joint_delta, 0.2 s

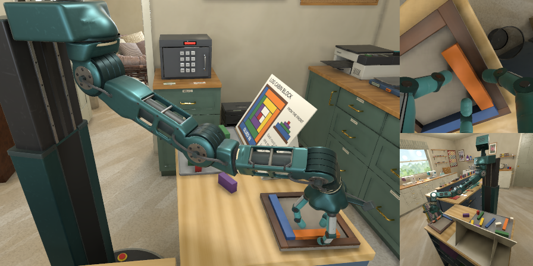R joints 15 59 42 35 -81 123, 682 -89 39, -2 4 -100, -72 -69 -1, 49, tips 0 -33 152, 29 17 153, -28 16 153. Torso joints 622. Base. Camera 476 -660 589, -16 87 -46, 98 18 0

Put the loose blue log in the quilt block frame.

R499502531497474520501t500500500i500500500m500500499 B500500500
